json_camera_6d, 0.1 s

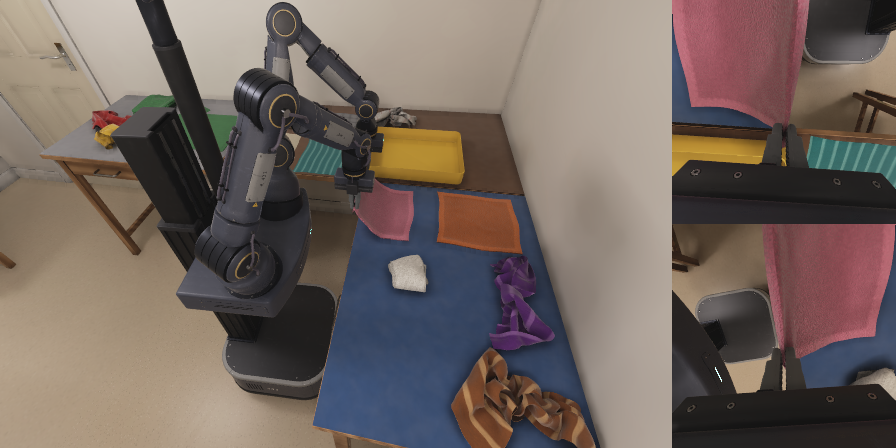R 59 -62 992, 5 69 72, 98 12 -19, 4. L 106 -208 1130, 4 69 72, -98 -13 18, 5. Base. Camera 1589, -5 -69 -72
{"right": {"position": [0.059, -0.062, 0.992], "rotation": [0.216, -0.715, 0.665, 0.975, 0.122, -0.185], "gripper": 0.004}, "left": {"position": [0.106, -0.208, 1.130], "rotation": [-0.213, 0.713, -0.668, -0.976, -0.126, 0.177], "gripper": 0.005}, "base": [0.000, 0.000, 0.000]}

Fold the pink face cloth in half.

{"right": {"position": [0.062, -0.060, 0.991], "rotation": [0.216, -0.714, 0.666, 0.975, 0.129, -0.179], "gripper": 0.002}, "left": {"position": [0.108, -0.208, 1.130], "rotation": [-0.214, 0.714, -0.667, -0.976, -0.126, 0.178], "gripper": 0.002}, "base": [0.000, 0.000, 0.000]}
